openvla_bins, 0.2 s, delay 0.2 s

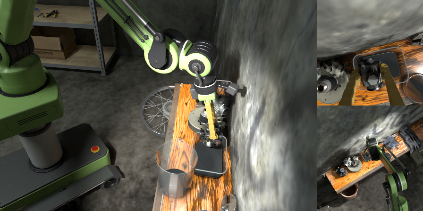R 178 74 790, 26 78 58, -21 63 -75, 42. Camera 691, 0 -77 -63

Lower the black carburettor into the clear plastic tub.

128 140 138 128 128 128 75
